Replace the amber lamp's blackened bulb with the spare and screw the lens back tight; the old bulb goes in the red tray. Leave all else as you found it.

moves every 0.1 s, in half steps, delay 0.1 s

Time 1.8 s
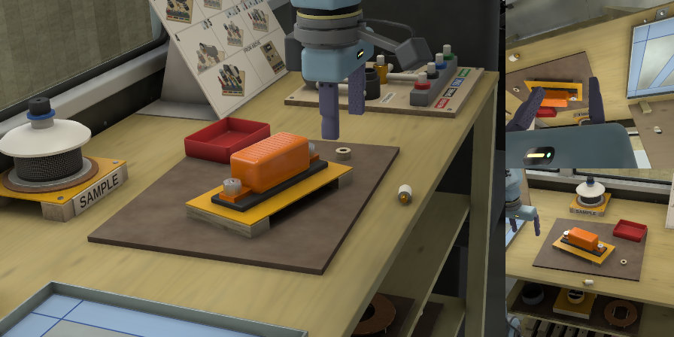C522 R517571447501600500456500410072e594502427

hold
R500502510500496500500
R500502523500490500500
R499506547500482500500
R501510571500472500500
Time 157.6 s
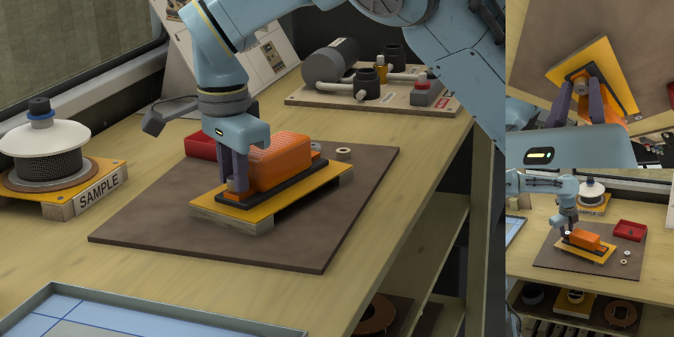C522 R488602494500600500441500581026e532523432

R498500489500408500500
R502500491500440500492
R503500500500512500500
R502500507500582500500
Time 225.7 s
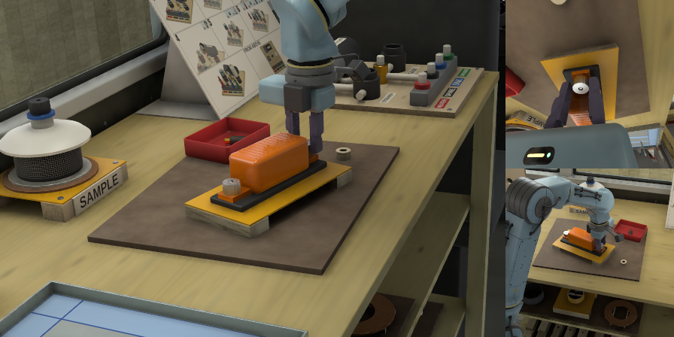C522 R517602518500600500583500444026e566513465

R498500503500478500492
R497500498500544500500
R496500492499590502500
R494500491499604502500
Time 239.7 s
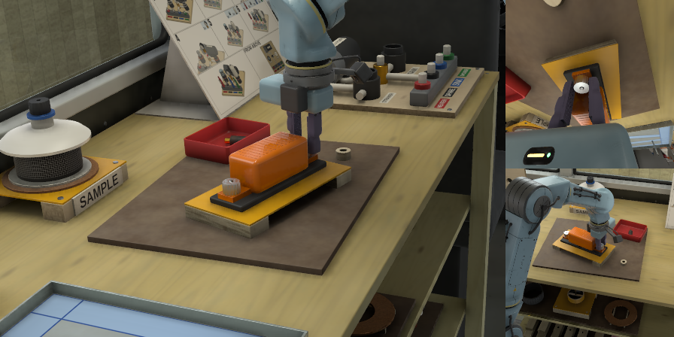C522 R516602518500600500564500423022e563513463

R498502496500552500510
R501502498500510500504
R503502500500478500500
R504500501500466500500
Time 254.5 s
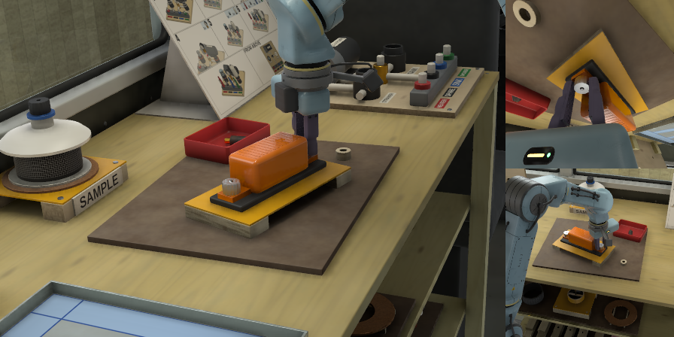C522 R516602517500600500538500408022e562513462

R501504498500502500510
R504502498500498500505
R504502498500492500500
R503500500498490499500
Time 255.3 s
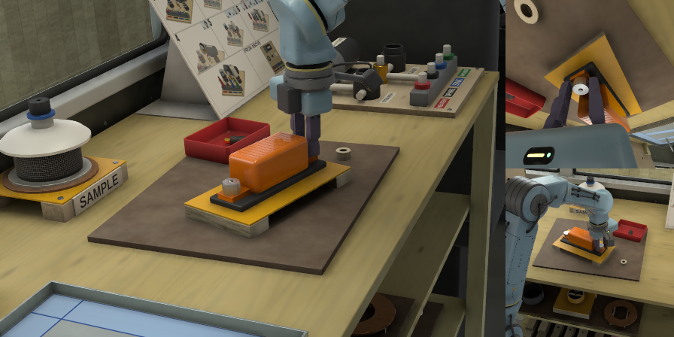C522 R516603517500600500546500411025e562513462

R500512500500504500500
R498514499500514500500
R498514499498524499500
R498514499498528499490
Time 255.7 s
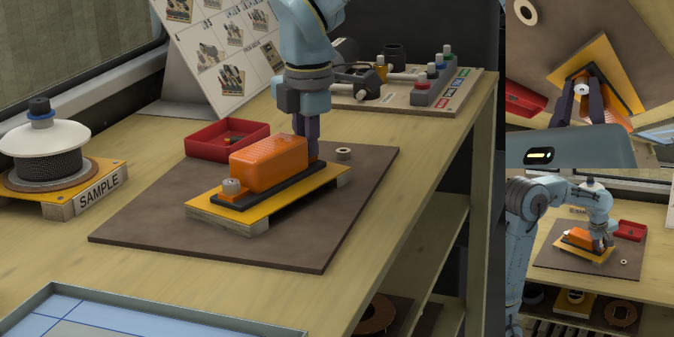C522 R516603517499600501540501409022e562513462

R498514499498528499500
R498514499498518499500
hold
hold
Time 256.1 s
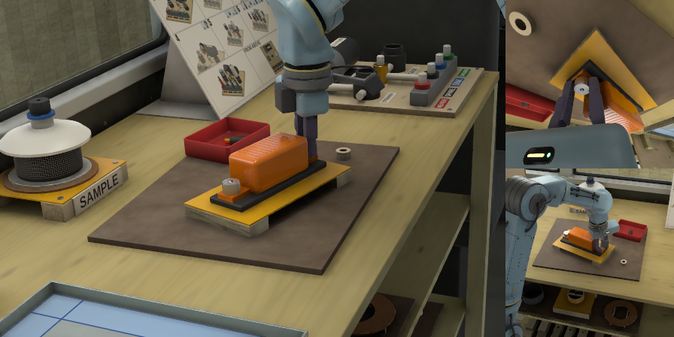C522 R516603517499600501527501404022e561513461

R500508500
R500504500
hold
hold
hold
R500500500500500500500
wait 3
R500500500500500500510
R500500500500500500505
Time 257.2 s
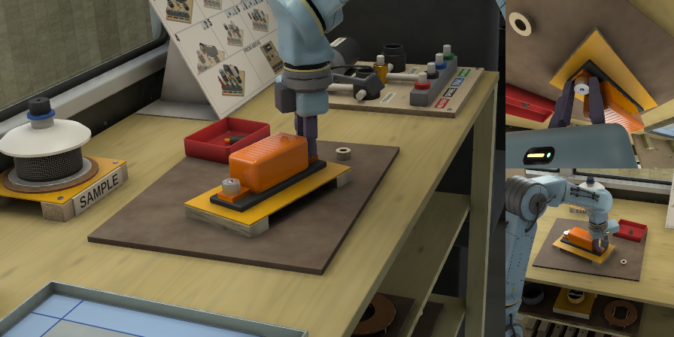C522 R516603517500600500526500404022e561513461

hold
hold
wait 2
R501492498
R501480496500502500500
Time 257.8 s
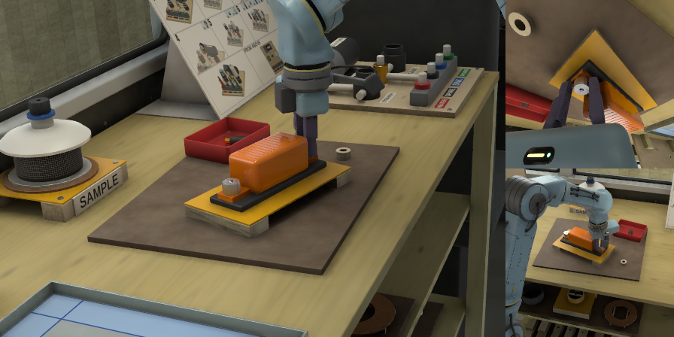C522 R516603517500600500527500404027e561513461

R500466497
R501456498500502500500
R508452496500508500500
R516450492500516500500
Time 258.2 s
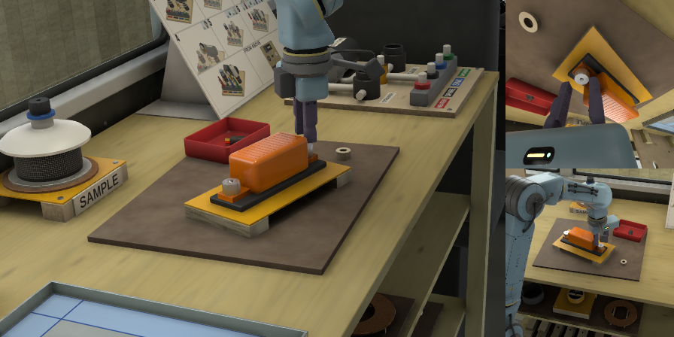C522 R516596516500600500525500403027e563512459

R532438487498528499500
R546430480498538499517
R554432476500542500500
R551442476500540500500
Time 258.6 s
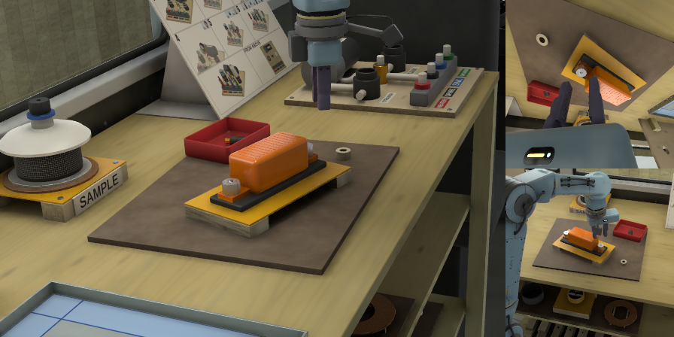C522 R522583514500600500506500400027e570508452

R539458482500530500500
R524476488498518499500
R511490496
R504496501500502500500
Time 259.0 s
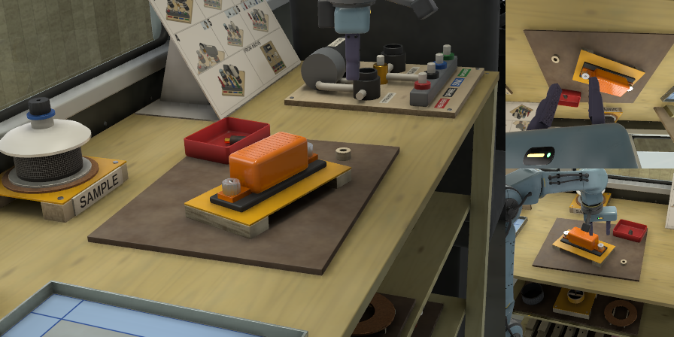C522 R531574509500600500483500401044e578505445

hold
hold
hold
hold
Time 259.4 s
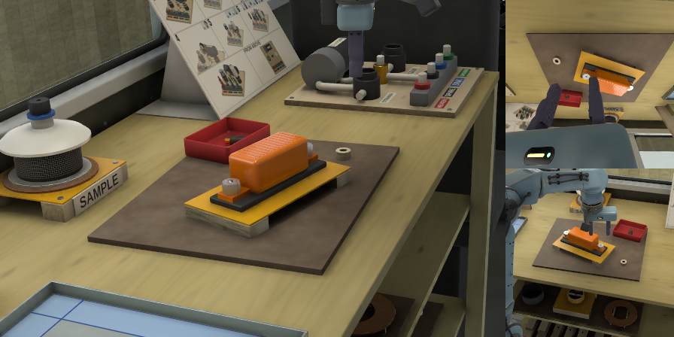C522 R531573510500600500482500402044e578505445

hold
hold
hold
hold
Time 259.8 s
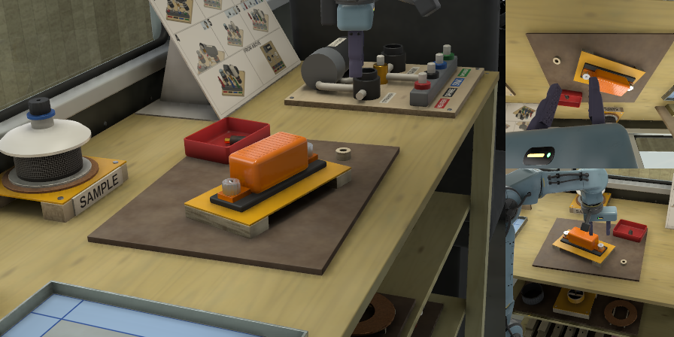C522 R531573510500600500482500402044e578505445

hold
hold
hold
hold
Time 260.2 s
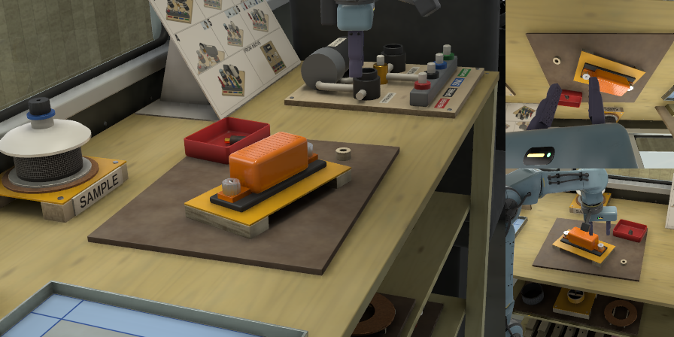C522 R531573510500600500482500402044e578505445

done
